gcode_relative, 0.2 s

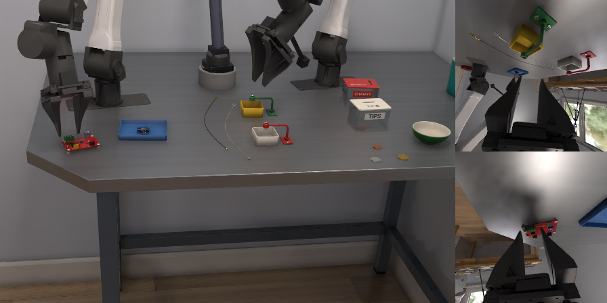R 254 -417 30, 45 7 -89, -15 99 0, 36. L 219 31 94, 21 -70 -69, 97 25 4, 36. Camera 1465 -523 611, -83 32 -46, 33 94 5

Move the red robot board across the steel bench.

T1 G91 G1 X1.9 Y0.0 Z-4.4 A-0.3 B-0.5 C0.8 S36.0
